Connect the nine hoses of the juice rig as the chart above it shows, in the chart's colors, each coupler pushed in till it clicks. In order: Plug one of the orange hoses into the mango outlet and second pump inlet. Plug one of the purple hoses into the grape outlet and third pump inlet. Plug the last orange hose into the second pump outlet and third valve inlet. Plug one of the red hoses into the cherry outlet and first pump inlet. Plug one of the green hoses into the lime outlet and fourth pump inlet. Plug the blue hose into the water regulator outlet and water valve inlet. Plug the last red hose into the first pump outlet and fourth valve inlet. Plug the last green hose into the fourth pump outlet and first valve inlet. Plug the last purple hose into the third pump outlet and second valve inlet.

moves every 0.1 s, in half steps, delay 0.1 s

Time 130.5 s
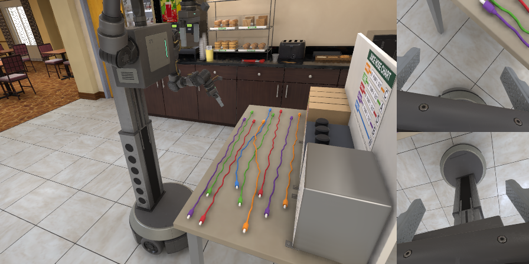C528 R489537522496600503455501411110e436454482 L530649625550587503507500400110e452624677

R495504536506520510500
R492506540505524513500
R491504542506526515500e538520494
R489504545506526515500e543524490
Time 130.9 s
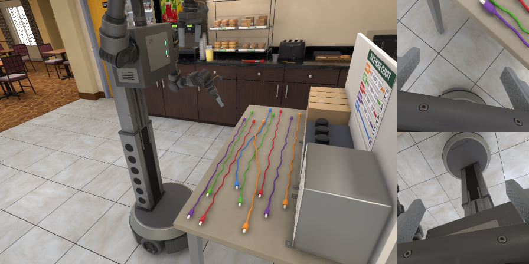C528 R488538529489599507443500418110e442457481 L531649625550587503507500400110e452624677

R488502547506528517500e545526489
R485500549505532519500e547526493
R482496552505534524500e548532492
R480492553506534526500e552536491
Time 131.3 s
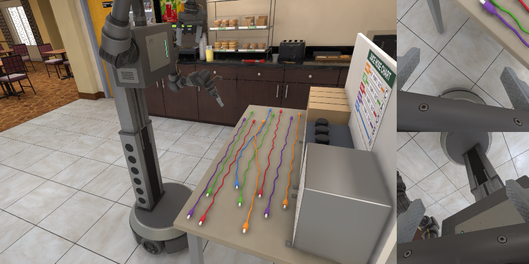C528 R486539539480597514428495431110e451462479 L531649625550587503507500400110e452624677

R477490552504534526500e551538489
R475486552503536529500e554542490
R473482551500538534500e554546490
R474476549499538537500e554550490
